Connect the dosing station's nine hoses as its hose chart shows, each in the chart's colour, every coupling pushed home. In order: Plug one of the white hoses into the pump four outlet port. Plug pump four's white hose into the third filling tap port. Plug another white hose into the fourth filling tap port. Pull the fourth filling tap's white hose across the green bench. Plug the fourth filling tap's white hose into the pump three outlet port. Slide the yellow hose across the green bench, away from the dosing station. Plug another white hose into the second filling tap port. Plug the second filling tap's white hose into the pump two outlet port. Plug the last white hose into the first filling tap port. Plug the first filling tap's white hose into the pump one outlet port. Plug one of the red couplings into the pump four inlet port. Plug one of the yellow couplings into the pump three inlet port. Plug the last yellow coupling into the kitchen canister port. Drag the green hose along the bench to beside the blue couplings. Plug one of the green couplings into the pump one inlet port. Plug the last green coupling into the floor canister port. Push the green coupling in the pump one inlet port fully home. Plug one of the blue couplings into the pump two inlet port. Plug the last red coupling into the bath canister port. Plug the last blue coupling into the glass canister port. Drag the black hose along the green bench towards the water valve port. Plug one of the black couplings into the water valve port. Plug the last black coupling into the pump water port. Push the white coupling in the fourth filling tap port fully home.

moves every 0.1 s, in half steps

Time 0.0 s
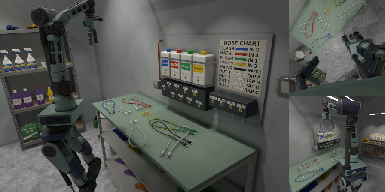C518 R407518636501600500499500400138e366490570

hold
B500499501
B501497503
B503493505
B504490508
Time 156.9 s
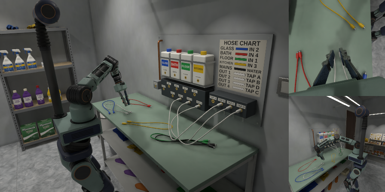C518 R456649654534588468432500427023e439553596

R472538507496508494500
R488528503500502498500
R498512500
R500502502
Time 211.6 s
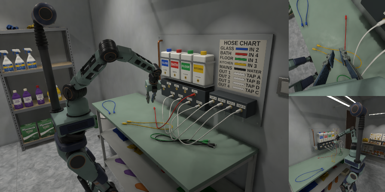C518 R505624593485588545595500531023e455522511

R441528513502464500500
R441528513502464502500
R440528511500464502500
R442528511500464500500
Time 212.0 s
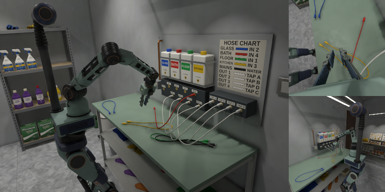C518 R492630596473587540583500556023e459526511

R442530511500466500500
R442530509500466502500
R442530509500464502500
R442532507500464500500
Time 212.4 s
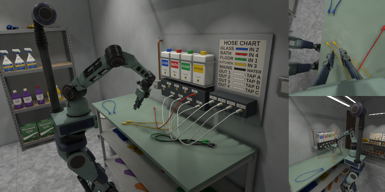C518 R481636598464587533568500574023e463530514

R442534507502464500500
R444534507502466500500
R446534507500466502500
R446536505500466502500
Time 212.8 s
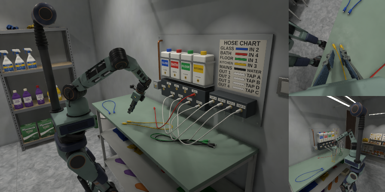C518 R468643599456587523546499589023e467535519

R454538502500468500500
R464536502500474500500
R472536503500484500500e517526517
R482532503500492500500
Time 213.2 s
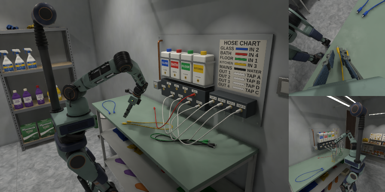C518 R458653600451587512524500597023e471540524

R492520500
hold
hold
hold
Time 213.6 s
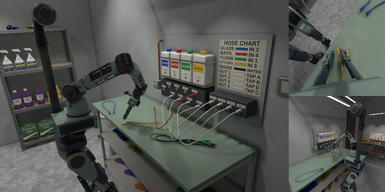C518 R457655600451586512523500597023e472542525

R492518504
R487536511500498498500
R489542511
R494540504500498500500
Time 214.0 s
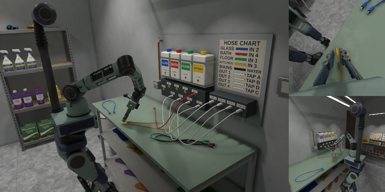C518 R455662602451587511522500598023e474545528

R498534500
R500526500
R500514502
hold
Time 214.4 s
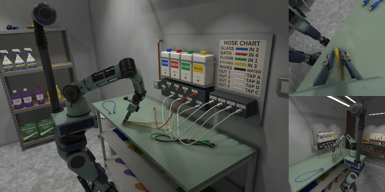C518 R455667602451586511521500598023e476549529

hold
R500500498498500500492
hold
hold
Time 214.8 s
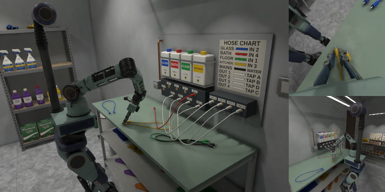C518 R455667602451587510521501598016e476549530

hold
hold
R500512500
R500522500
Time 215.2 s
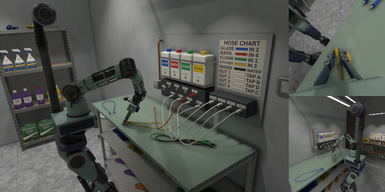C518 R455668602451587510521501598016e476549530

R502518502
R500516502500500498492
R500516502500500498492
R500516502500500498492
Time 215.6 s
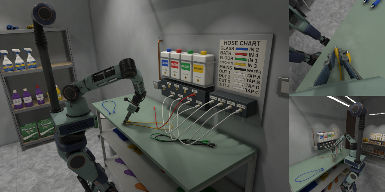C518 R455668602451587510521500598015e477550530

hold
hold
hold
R496490508500504498500
R491464520500508498500
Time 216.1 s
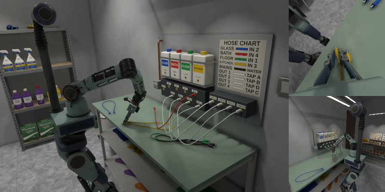C518 R455668603452587511523500597015e476549530

R476448539500516500500
R467450556500526500500
R469454558500532500500
R474452547500534500500
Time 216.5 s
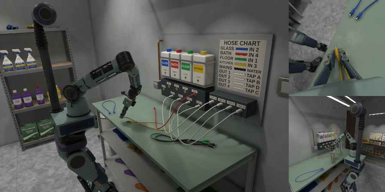C518 R449657613455588519539500592015e472539533

R487444529500536500500
R501438512500538500500
R512430499502536502500
R518424491502536502500
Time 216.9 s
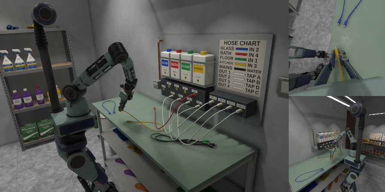C518 R448645617462588529561500580015e463526529

R525420485500536502500
R529418483500534502500
R533416480500534502500
R535416476500536502500
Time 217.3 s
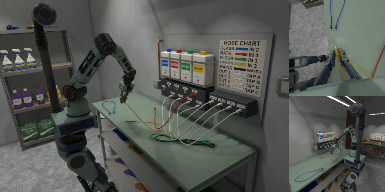C518 R455625613473588540582500557015e448512519

R537418474500536502500
R543422474500536500500
R545428474500534502500
R547432474500534502500e437474481
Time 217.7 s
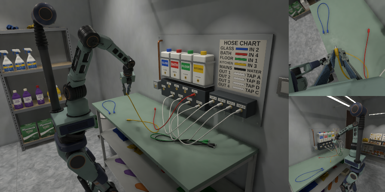C518 R464608607485588546595500532015e430503513

R549438472500536500500
R553446471500536500500
R551460473500536502500
R555470473500536500500
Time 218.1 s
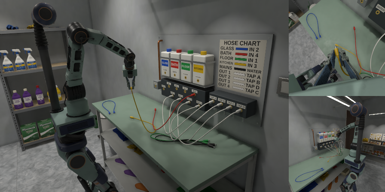C518 R474596601497587548600500505015e418498513

R557482473500536500500
R559492475500536500500
R565498475500536500500
R569500475500536498500
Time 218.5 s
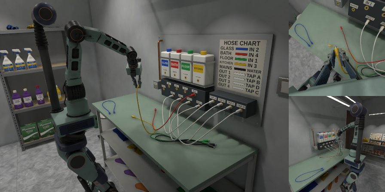C518 R488594595510587548597501477015e415496516

R573502474500536498500
R577502474498538498500
R581502474498538500500
R583502476500536500500
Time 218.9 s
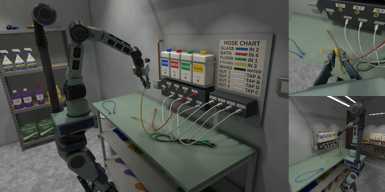C518 R504594590523588543587501451015e418496521

R587504476500536498500
R591504477500536498500
R597504481498536498500
R601506483498536498500
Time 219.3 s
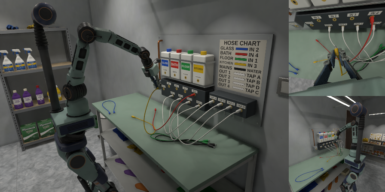C518 R524595584533588535571501430015e428499524

R604508491500534498500
R602510499500530498500
R597514509500522498500
R587520520500516498500
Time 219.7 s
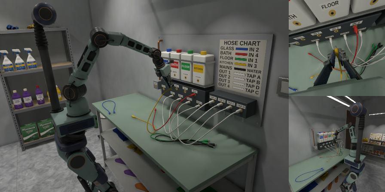C518 R544597583540588527556501417015e443506531

R565532523
R545542522500504498500
R531542518
R521536513
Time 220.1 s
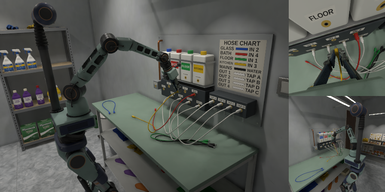C518 R558605588541588525551500414015e454515536

R508520508
hold
R498500500
hold
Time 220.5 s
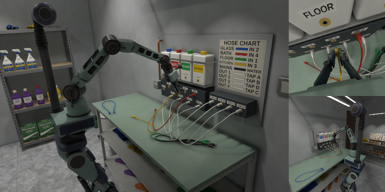C518 R559608589542587525551500414015e455516536

hold
hold
R512496507498498500500
R523494515498498498500
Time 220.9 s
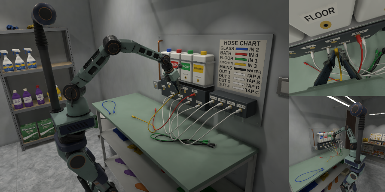C518 R561607590542587525552500414015e456517537

R523498515
R517498511
R514500509
R514500509
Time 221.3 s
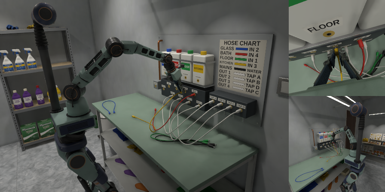C518 R564607592542588524552499414015e459520539

R519498511e514516501
R523500513
R523500513
R523500513
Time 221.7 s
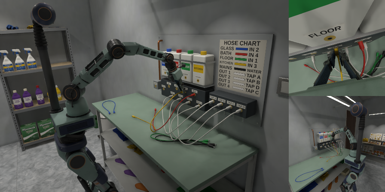C518 R566607594541588524552499415015e462523540

R523500513504500492500
R518500509505500490500
R519500511505500490500
R521500511505500490500
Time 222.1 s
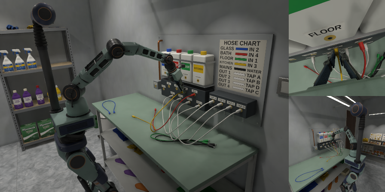C518 R566607594543586525552499415015e461522539

R521500511504500494500
R519498511500500498500
R510498503500500500500
R500498498500500500500
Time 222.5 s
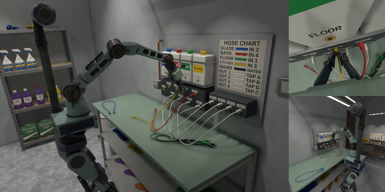C518 R566607594542587525552499415015e461522539

R498498496
hold
hold
R498498498500500500510
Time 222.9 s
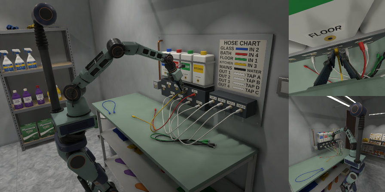C518 R566607594543587525552499415015e460521539

R498498498500500500508
R498498498
hold
R488490499500500502500
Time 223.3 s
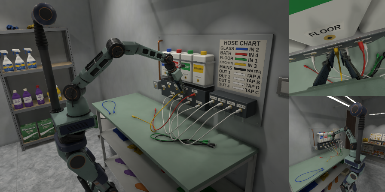C518 R565607593542587525552499415023e460521539

R468472498
R454468502500494500500
R449478513502486500500
R447498523502478500500
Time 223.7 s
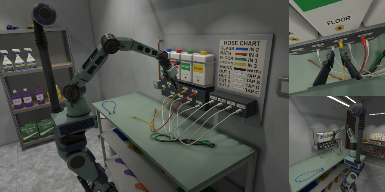C518 R556602595541587529558500418023e454515536

R445510531500470500500
R442516535500464500500
R442520535502464500500
R444524533502464500500
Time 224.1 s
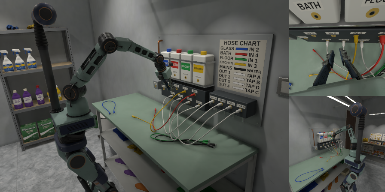C518 R543606602533586538577499436023e452513531

R444528533502464500500
R444530533502464500500
R444530533502464500500
R443530531504464500500
